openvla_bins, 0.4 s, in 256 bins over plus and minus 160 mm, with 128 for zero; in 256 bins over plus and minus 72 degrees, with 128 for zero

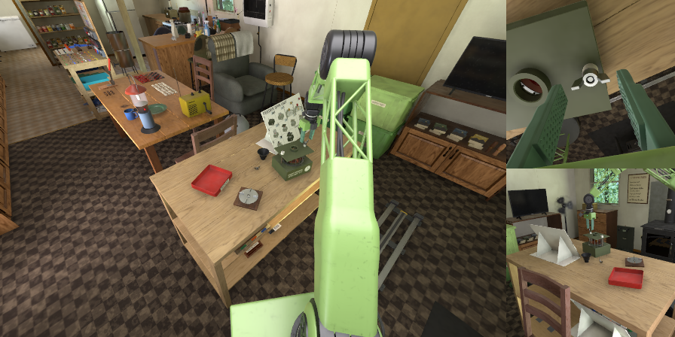R 309 -167 1197, 0 73 68, 88 -32 34, 54. Base. Head -8 43. Camera 892, 0 -73 -68

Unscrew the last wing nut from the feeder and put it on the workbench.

128 135 135 128 128 128 133 128 128 128 128 128
